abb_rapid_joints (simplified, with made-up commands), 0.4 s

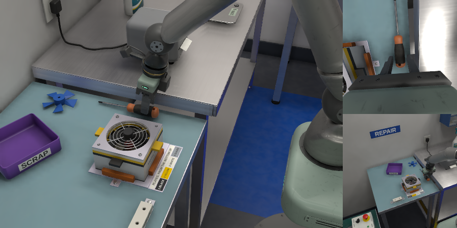R joints -4 23 3 111 -4 36 10, 546 46 840, 17 -1 -98, -2 -100 0, 38. Torso joints 398. Base. Camera 191 894 1586, 24 -72 -65, -95 -32 0
MoveAbsJ [-3.6,23.2,2.6,110.8,-4.1,36.1,10.2], v10, fine, tool0;
g_MoveTo 38.0;
Set_torso [397.6];
Set_base [0.0,0.0,0.0];

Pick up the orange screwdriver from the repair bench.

MoveAbsJ [-3.8,25.5,2.4,111.8,-4.4,32.7,10.5], v80, fine, tool0;
